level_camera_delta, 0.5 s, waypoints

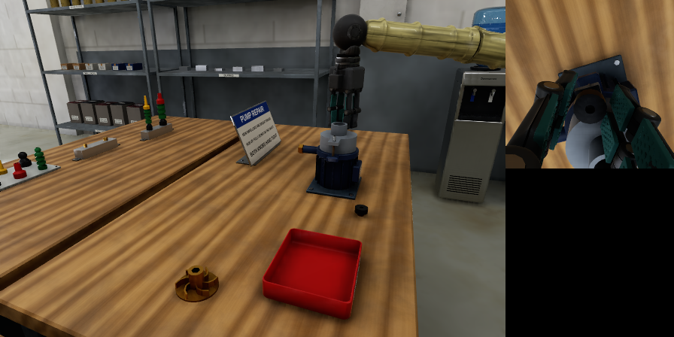R 251 215 906, 0 100 0, 54 0 -84, 37. Camera 390, -1 36 93, 100 3 0

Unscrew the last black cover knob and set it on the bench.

R500499500500617501500
